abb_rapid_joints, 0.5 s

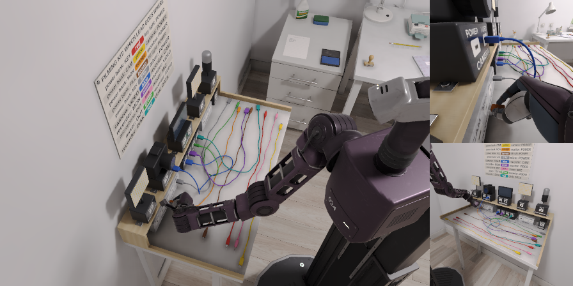R joints 23 3 19 50 -56 -76 158, 448 -410 828, 42 -51 -76, -82 -57 -7, 2, tips 13 29 105, 13 50 106, 6 38 53, -9 37 47, -17 32 45. Torso joints 825. Base. Camera 556 292 2048, -22 -58 -78, -93 36 0
MoveAbsJ [23.4,3.2,18.8,50.2,-56.5,-75.8,158.4], vmax, fine, tool0;
g_MoveTo 2.2;
Set_thumb [13.0,28.9,104.6];
Set_index [13.2,49.6,106.2];
Set_middle [5.7,37.9,52.5];
Set_ring [-8.7,36.5,47.5];
Set_little [-17.3,32.3,45.1];
Set_torso [824.6];
Set_base [0.0,0.0,0.0];

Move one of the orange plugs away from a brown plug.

MoveAbsJ [16.2,-1.9,16.2,60.2,-61.5,-73.5,157.3], vmax, fine, tool0;
g_MoveTo 0.0;
Set_thumb [13.8,41.2,100.6];
Set_index [15.1,37.5,102.0];
Set_ring [-9.0,35.8,46.9];
Set_little [-17.1,32.8,44.9];
Set_base [0.0,-0.2,0.0];
